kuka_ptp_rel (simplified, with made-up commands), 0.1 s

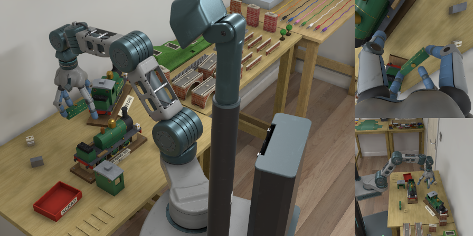R joints 53 -37 30 77 -1 74 1, 590 -248 140, -1 0 -100, 96 -27 -1, 103, tips 0 -94 157, 51 0 159, 0 29 158, -51 0 159. Torso joints 575. Base. Camera -258 888 1121, 30 -74 -60, -93 -37 -1

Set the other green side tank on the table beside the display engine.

PTP_REL {A1 -1.54, A2 2.00, A3 3.91, A4 -3.23, A5 0.02, A6 -0.68, A7 -0.48}
GRIP(102.9)
